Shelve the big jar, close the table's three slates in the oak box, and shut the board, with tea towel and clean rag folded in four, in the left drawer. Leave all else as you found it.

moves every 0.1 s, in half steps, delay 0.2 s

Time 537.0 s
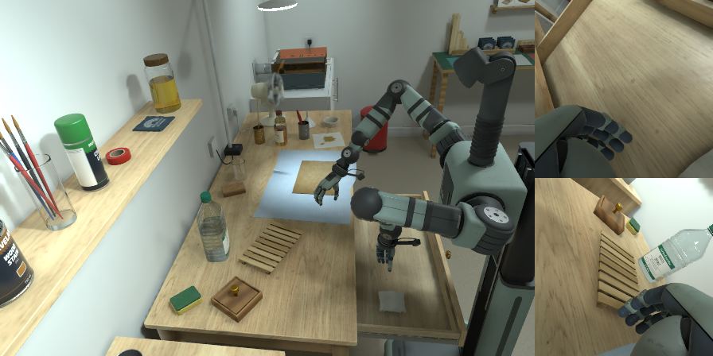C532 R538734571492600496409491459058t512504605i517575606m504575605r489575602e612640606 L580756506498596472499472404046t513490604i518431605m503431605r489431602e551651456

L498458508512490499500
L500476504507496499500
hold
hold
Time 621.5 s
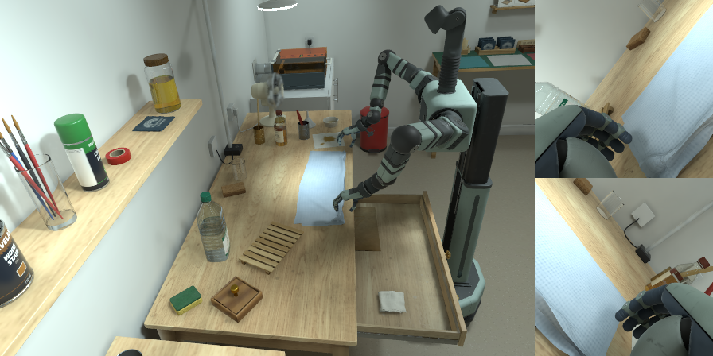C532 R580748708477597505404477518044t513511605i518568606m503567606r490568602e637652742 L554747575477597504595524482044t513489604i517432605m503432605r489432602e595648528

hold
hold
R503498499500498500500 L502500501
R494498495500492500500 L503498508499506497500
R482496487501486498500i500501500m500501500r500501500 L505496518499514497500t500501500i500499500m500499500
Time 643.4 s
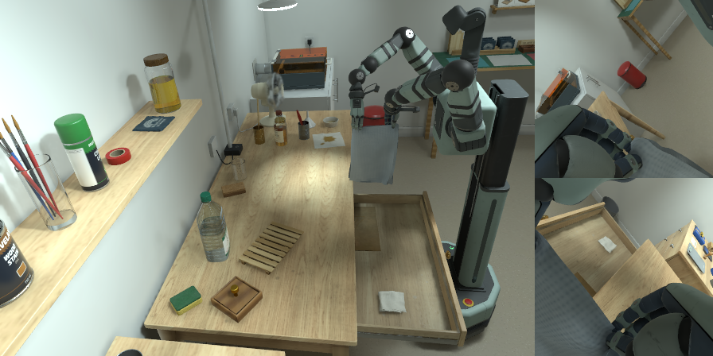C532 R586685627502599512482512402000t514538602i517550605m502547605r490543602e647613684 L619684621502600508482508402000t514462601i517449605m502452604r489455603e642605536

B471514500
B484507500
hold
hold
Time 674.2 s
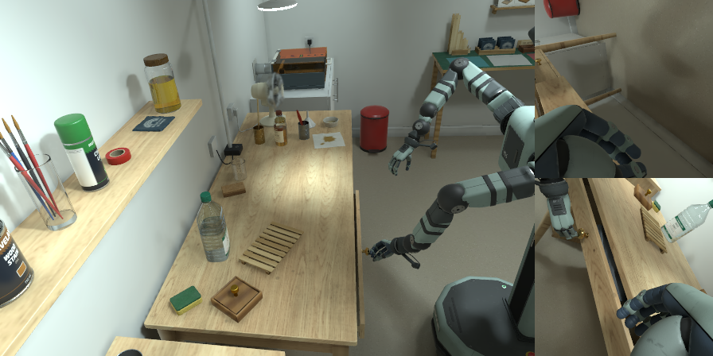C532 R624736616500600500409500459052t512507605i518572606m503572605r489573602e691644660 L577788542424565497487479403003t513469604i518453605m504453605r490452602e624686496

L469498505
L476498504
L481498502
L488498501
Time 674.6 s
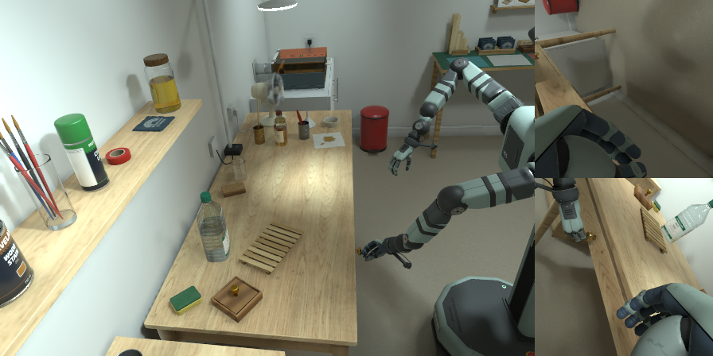C532 R624736616500600500409500459052t512507605i518572606m503572605r489573602e691644660 L571788543424565496487479403003t513469604i518453605m504453605r489452602e625688497

hold
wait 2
L497498501
L495498502
L490498502r500498501
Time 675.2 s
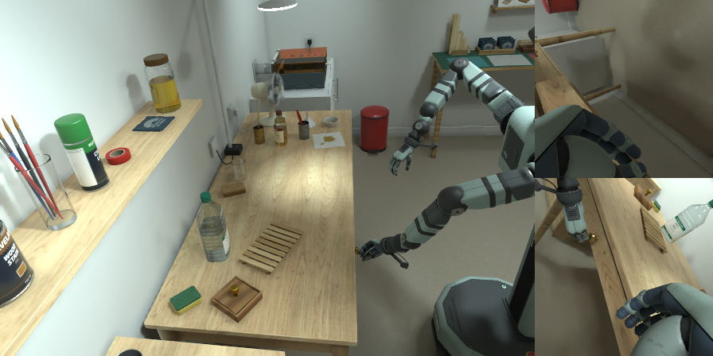C532 R624736616500600500409500459052t512507605i518572606m503572605r489573602e691644660 L569788543424565497487479403003t513469604i518453605m504453605r489452602e625689498

L488498501
L488498501
L491498500
L494498499r500499500
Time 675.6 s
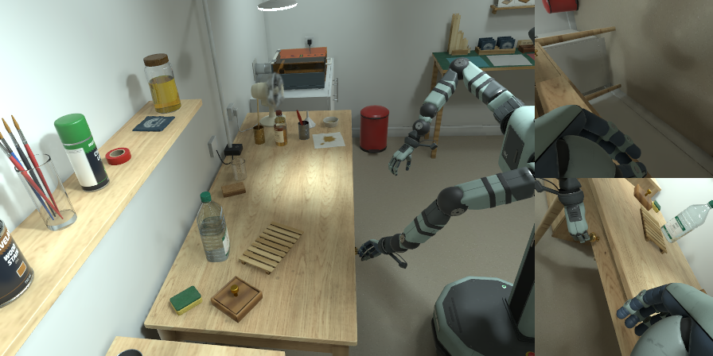C532 R624736616500600500409500459052t512507605i518572606m503572605r489573602e691644660 L567788544424565497487479403003t513469604i518453605m504453605r490452602e626690498

L494498499r500501499
L494498499
L494500499
L493498501r500501500
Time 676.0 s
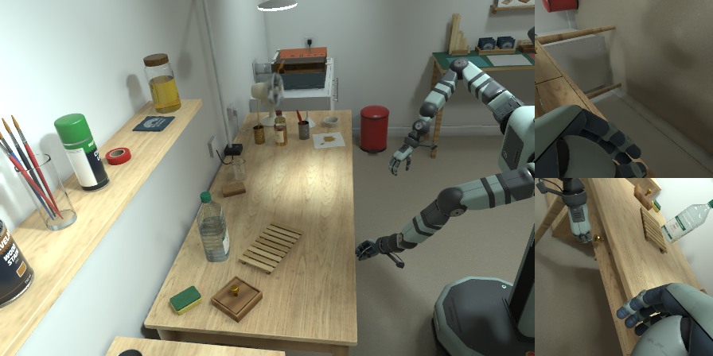C532 R624736616500600500409500459052t512507605i518572606m503572605r489573602e691644660 L565788544424565497487479403003t513469604i518453605m504453605r489451602e626691499

L493498501
L496498500
L496498498
L494498499
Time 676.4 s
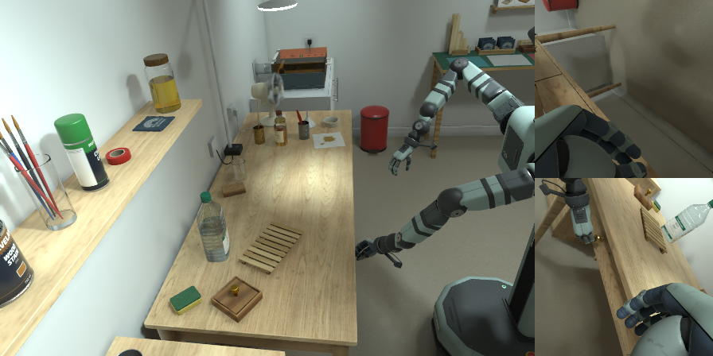C532 R624736616500600500409500459052t512507605i518572606m503572605r489573602e691644660 L563788545424565497487479403003t513469604i518453605m504453605r489453602e626692499

L492498498
L490498497r500498501
L501500498500500500500
L502498496
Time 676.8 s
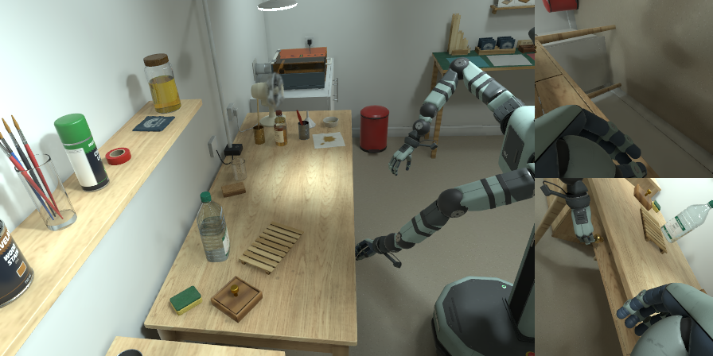C532 R624736616500600500409500459052t512507605i518572606m503572605r489573602e691644660 L563788545424565497486480403003t513469604i518453605m504453605r490454601e627693500

Lr499497501
Lr499497501
hold
L499496497
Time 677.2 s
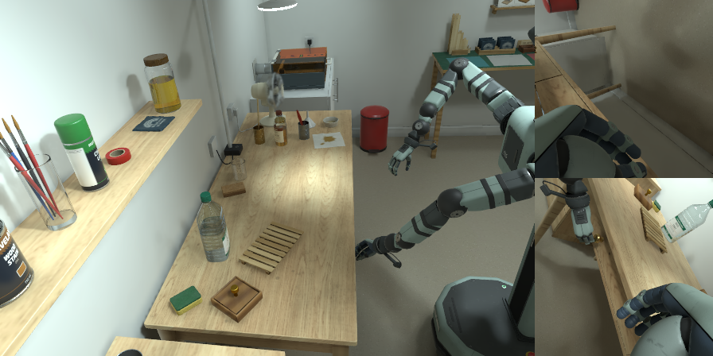C532 R624736616500600500409500459052t512507605i518572606m503572605r489573602e691644660 L563788545425566497486479403003t513469604i518453605m504453605r490453602e627692499

Ri500501500m500501500 Lt500501500i500499500m500499500r500497501
L507494495501498503500t500502500i500498500m500498500r500495501
Rt500499500r500501500 L520494490t500501500i500499500m500499500r500496501
Rt500498500i500502500m500502500r500502500 L542494487t500504500i500496500m500496500r500496500
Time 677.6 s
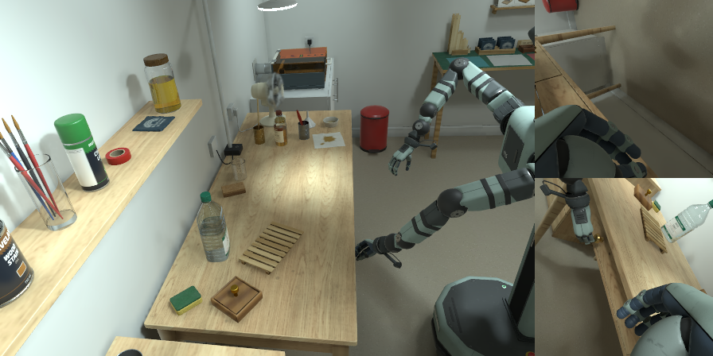C532 R624736616500600500409500459053t512507605i518572606m503572605r489573602e691644660 L564788544424565497487480403004t513469604i518452605m504452605r489450603e626691499

Rm500501500 L557492483i500497500m500497500r500499499
Rt500497500i500503500m500503500r500502500 L557482479501500498500t500504500i500496500m500496500r500499499
Rm500501500 L547466476503500490500t500503500i500497500m500497500r500499500
Rt500497500i500503500m500503500r500503500 L537452473503500484500t500503500i500497500m500497500r500497500
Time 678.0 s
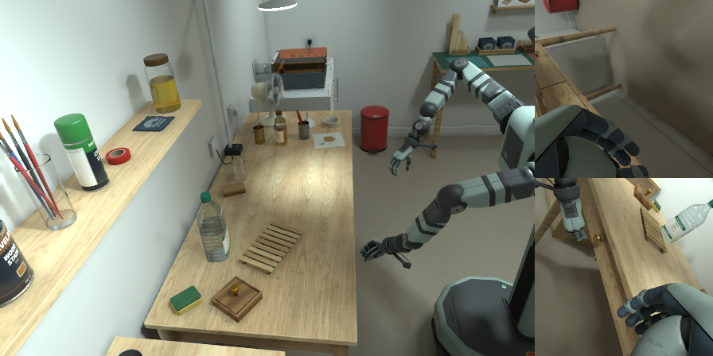C532 R624736616500600500409500459056t512505605i518574606m503574605r489575602e691644660 L574786541424565497487480403012t512473604i518449605m504448605r489447602e624684496

L533444474504500482500t500503500i500497500m500497500e492436465
Rt500497500i500503500m500503500r500503500 L531442473504500482500t500504500i500497500m500497500r500497500
L528442474505502480500i500497500m500497500r500497500
Rt500497500i500502500m500503500r500503500 L527446475505500480500t500503500i500497500m500497500r500497500
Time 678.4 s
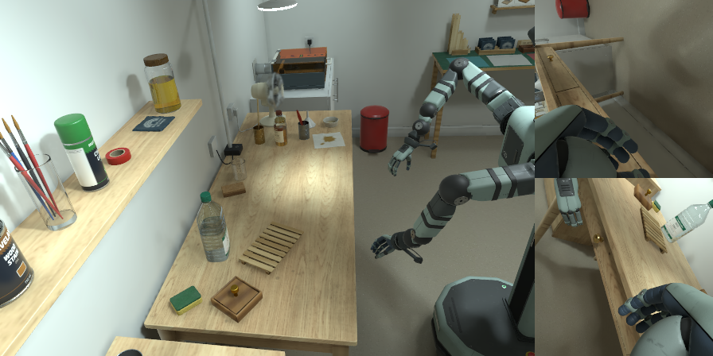C532 R624736616500600500409500459062t512502605i518577606m503577605r489577603e691644660 L582775535433574498485484402019t512476604i518445605m504445605r489444602e622670489

L526452477505498480500t500502500i500497500m500497500r500497500
Rt500497500i500502500m500503500r500503500 L520460481505494480500t500503500i500497500m500497500r500497500
L514470485505492480500i500497500m500497500
Rt500498500i500503500m500503500r500502500 L511476486506490478500t501504500i500497500m500497500r500497500
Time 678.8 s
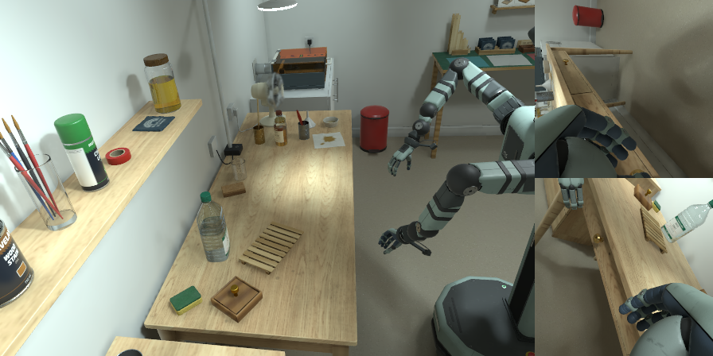C532 R624736616500600500409500459068t512499605i518579606m503580605r489580603e691644660 L587765531445583501484490402025t512479604i518441605m504441605r489441602e624658483

L511478487506488478500
Rt500498500i500503500m500503500r500503500 L511478487508488479500t500504500i500497500m500497500r500497500
Rm500501500r501502500 L512478488507488481500t500502500
Rt500497500i500502500m500502500r501503500 L512478488505488480500t500504500i500497500m500497500r500497500
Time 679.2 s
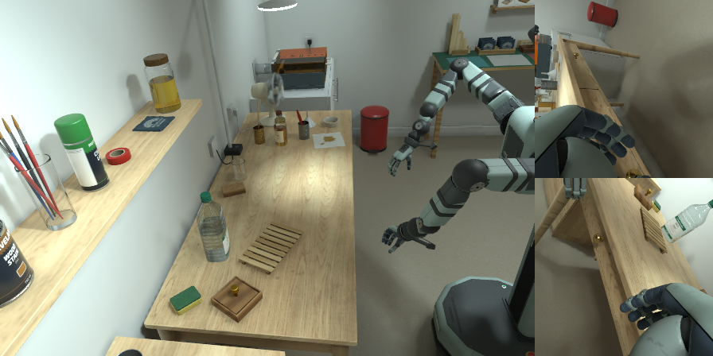C532 R624736616500600500409500459073t512496605i518582606m503583605r489582603e691644660 L590760528459591501492497400032t513483604i518438605m504438605r489438602e625653479

L512478488506488478500t500502500
Rt501497500i499502500m500503500r500503499 L511476487508488479500t500504500i500497500m500497500r500497500
Rt500499500i499501500m500501500r500501499 L511478486508490479500t500501500
Rt500498499i500502499m500503500r500503500 L513478486507490481500t500503500i500497500m500497500r500497500
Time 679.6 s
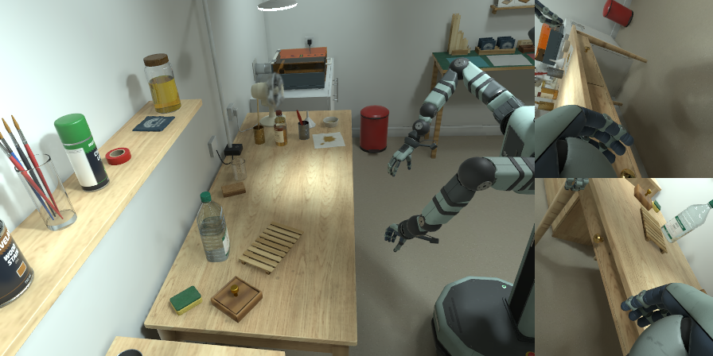C532 R624736616500600500409500459079t512494604i518585606m503585605r490585603e691644660 L592756526473596502501502400038t513486604i518435605m504435605r489435602e627649475

Rr500502500 L512478488505488480500t500501500
Rt500497499i500503499m500504500r500503500 L512478488506488478500t500504500i500497500m500497500r500497500
Rt501500500i500502499m501500500r500499500 L511478487508488479500t500502500i500498500e509500473
Rt500498500i500505499m501502500r500502500 L510482489506490483500t500504500i500497500m500497500r500497500
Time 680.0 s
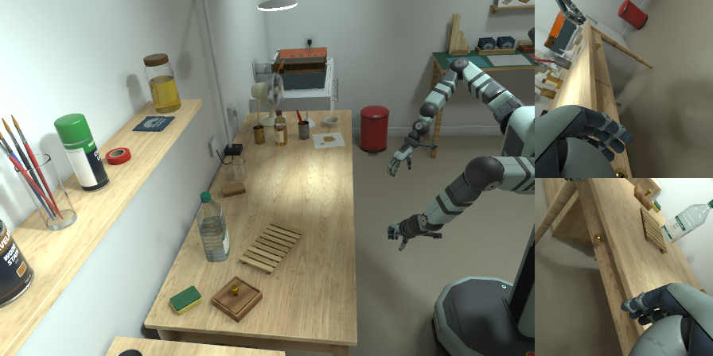C532 R624736616500600500409500459080t512492604i518584606m503588605r490588602e691644660 L595751523488599505510506401043t512488604i518432605m503432605r489432602e629647470

Rt500498500 L509486491504492487500t500506500i500495500m500495500r500494500
Rm500502500 L507490495502496492500t500509500i500492500m500492500r500492500
Lt500511500i500489500m500490500r500490500
Lt500512500i500489500m500489500r500489500
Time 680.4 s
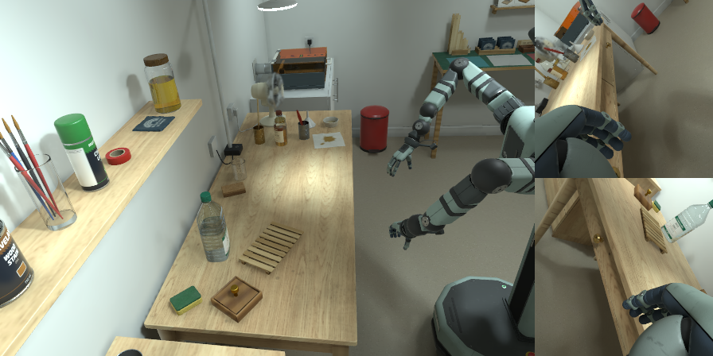C532 R624736616500600500409500459080t512490603i518588604m504589605r490590602e691644660 L597748521498600508517508402054t512494604i518427605m503427605r489426602e631646467

Lt500512499i500489499m500488500r500489500
Lt500509499i500491499m500490500
Lr500494500
hold
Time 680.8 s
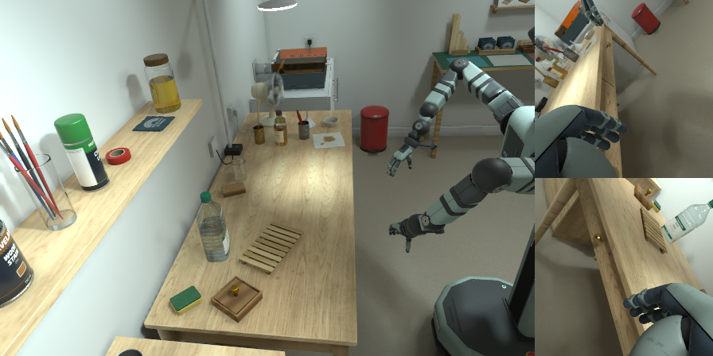C532 R624736616500600500409500459080t512489603i518589604m504590605r490590602e691644660 L597748522498600508516508402080t512508604i518413605m503413605r489413602e631646467

R502498496
hold
hold
hold
hold
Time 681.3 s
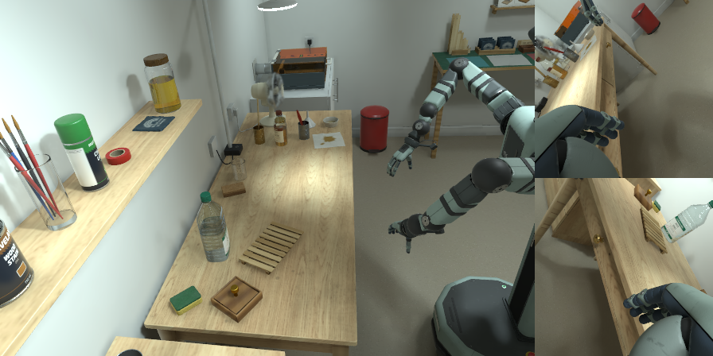C532 R624736616500600500409500459080t512489603i518589604m504590605r490590602e691643660 L597748522498600508516508402080t512510603i518411604m503411605r489410602e631646467

hold
hold
hold
hold
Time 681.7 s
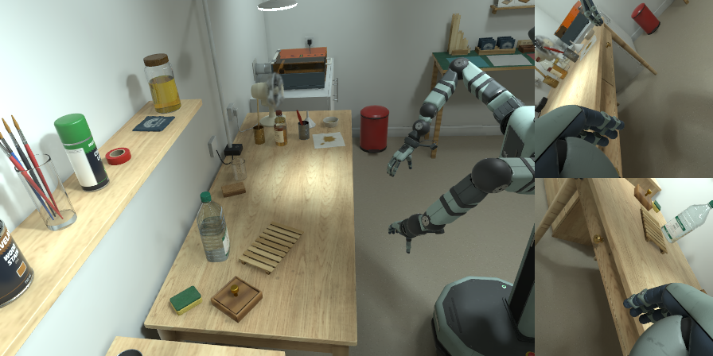C532 R624736616500600500409500459080t512489603i518589604m504590605r490590602e691643660 L597748522498600508516508402080t512510603i518411604m503411605r489410602e631646467

hold
hold
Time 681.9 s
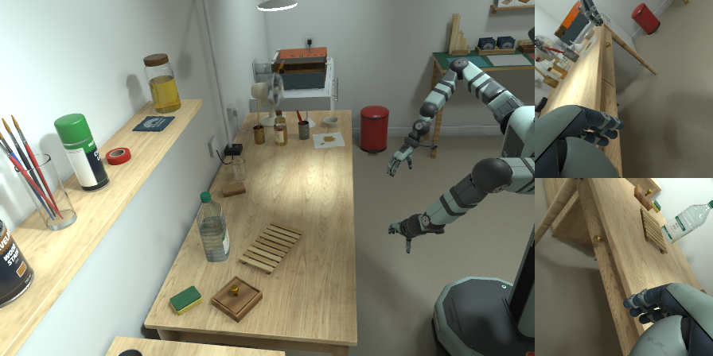C532 R624736616500600500409500459080t512489603i518589604m504590605r490590602e691643660 L597748522498600508516508402080t512510603i518411604m503411605r489410602e631646467

hold
hold
hold
hold
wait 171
done
